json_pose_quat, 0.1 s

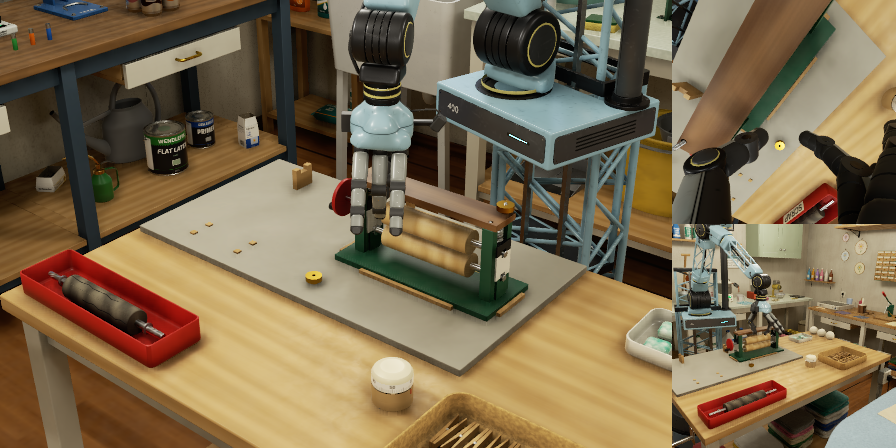R 590 271 186, 0 -1 -100, 62 78 -1, 40, tips 0 -33 176, 30 124 157, 0 31 178, -30 125 157. Base. Camera 1444 1498 936, -47 -75 -47, -84 54 -2
{"arm": {"position": [0.590, 0.271, 0.186], "rotation": [0.005, 0.329, 0.944, -0.006], "gripper": 0.040, "thumb": [0.000, -0.033, 0.176], "index": [0.030, 0.124, 0.157], "middle": [0.000, 0.031, 0.178], "ring": [-0.030, 0.125, 0.157]}, "base": [0.000, 0.000, 0.000]}

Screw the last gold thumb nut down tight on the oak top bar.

{"arm": {"position": [0.616, 0.247, 0.167], "rotation": [0.001, 0.160, 0.987, -0.006], "middle": [0.000, 0.030, 0.178], "ring": [-0.030, 0.124, 0.157]}}
